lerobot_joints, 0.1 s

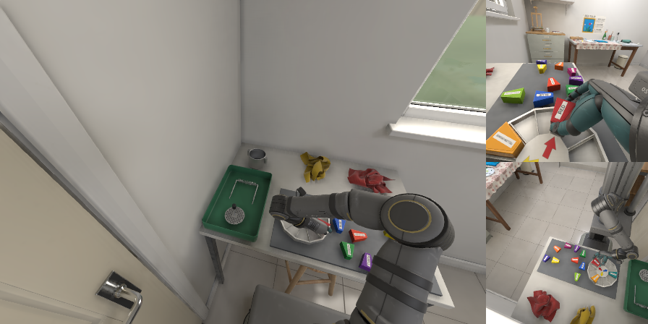R joints 25 52 60 120 94 -99 35, 427 5 69, 57 -33 -76, -50 -87 0, 30, tips 12 10 104, 12 67 105, 6 37 53. Torso joints 507. Base. Camera 19 183 704, 70 21 -69, 29 -96 0
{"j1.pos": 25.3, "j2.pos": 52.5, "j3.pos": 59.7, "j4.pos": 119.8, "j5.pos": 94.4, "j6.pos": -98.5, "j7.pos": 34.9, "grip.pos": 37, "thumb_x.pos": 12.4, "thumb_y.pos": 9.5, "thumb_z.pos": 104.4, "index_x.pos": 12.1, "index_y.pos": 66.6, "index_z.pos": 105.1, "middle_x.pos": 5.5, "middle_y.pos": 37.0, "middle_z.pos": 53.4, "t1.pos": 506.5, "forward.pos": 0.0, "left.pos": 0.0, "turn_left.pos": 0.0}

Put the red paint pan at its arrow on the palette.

{"j1.pos": 24.9, "j2.pos": 53.1, "j3.pos": 59.1, "j4.pos": 119.3, "j5.pos": 94.3, "j6.pos": -98.6, "j7.pos": 35.3, "grip.pos": 19, "thumb_x.pos": 13.1, "thumb_y.pos": 25.4, "thumb_z.pos": 102.3, "index_x.pos": 13.9, "index_y.pos": 50.0, "index_z.pos": 102.3, "middle_x.pos": 5.5, "middle_y.pos": 37.0, "middle_z.pos": 53.4, "t1.pos": 506.5, "forward.pos": 0.0, "left.pos": 0.1, "turn_left.pos": 0.0}
